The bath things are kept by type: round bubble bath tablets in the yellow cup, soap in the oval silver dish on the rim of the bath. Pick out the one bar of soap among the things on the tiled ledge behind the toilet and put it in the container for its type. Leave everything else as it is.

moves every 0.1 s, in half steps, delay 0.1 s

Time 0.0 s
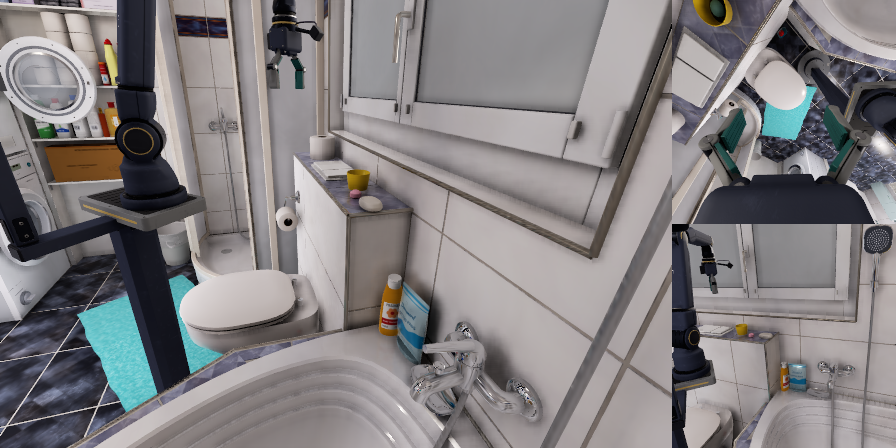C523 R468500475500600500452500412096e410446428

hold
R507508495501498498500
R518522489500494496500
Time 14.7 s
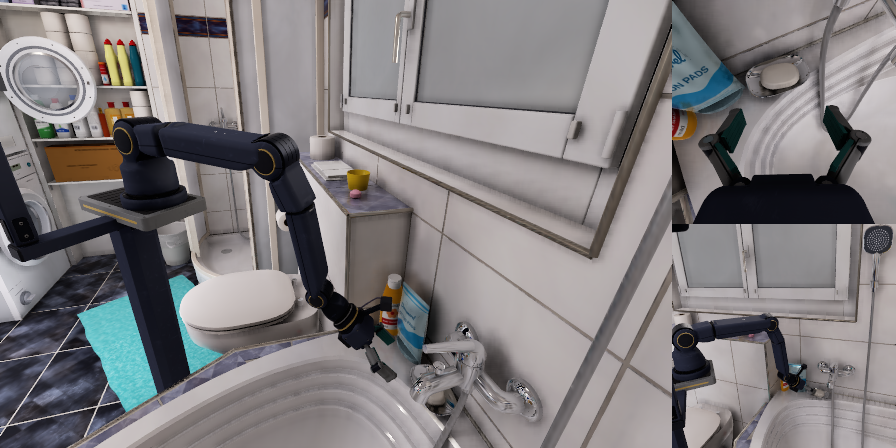C523 R533639384572569488486497401096e473528391

done
